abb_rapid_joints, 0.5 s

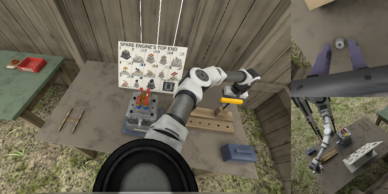R joints 24 85 107 51 83 74 -58, 678 -501 33, -1 0 -100, 27 96 0, 32. Torso joints 664. Base. Head 0 54. Camera 243 0 695, 59 0 -81, 0 -100 0
MoveAbsJ [24.0,85.0,106.8,50.6,82.6,74.0,-58.3], vmax, fine, tool0;
g_MoveTo 32.2;
Set_torso [663.6];
Set_base [0.0,0.0,0.0];
Set_head [0.0,54.1];

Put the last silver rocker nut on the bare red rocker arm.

MoveAbsJ [24.8,83.2,107.3,48.7,83.2,72.6,-57.5], vmax, fine, tool0;
g_MoveTo 0.2;
Set_base [0.0,-0.2,0.0];
